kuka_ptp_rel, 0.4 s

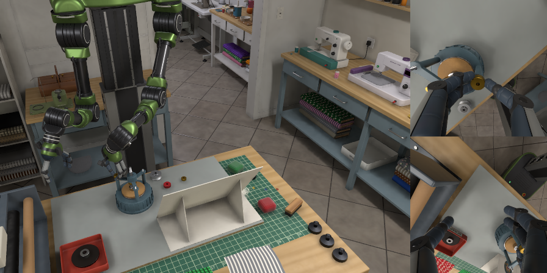R joints 25 0 122 -14 -85 -162, 442 -421 1070, -1 0 -100, -68 73 1, 90, tips 0 -54 146, 12 53 146, -12 53 147. L joints -40 34 61 39 -103 82, 475 -199 1002, 1 0 -100, -82 -57 -1, 16, tips 0 18 144, 12 -15 146, -12 -15 146. Torso joints 779. Base. Camera 1696 -336 1971, -76 35 -55, 42 91 0

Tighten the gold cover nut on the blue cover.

R: PTP_REL {A1 -0.01, A2 -0.04, A3 0.05, A4 -0.01, A5 0.00, A6 0.01}
R: GRIP(89.9)
L: PTP_REL {A1 0.33, A2 -6.38, A3 10.61, A4 0.46, A5 14.39, A6 24.18}
L: GRIP(23.7)
L: SET_thumb({thumb_x 0.0, thumb_y 8.4, thumb_z 1.7})
L: SET_index({index_x 0.0, index_y -8.3, index_z 1.7})
L: SET_middle({middle_x 0.0, middle_y -8.4, middle_z 1.7})
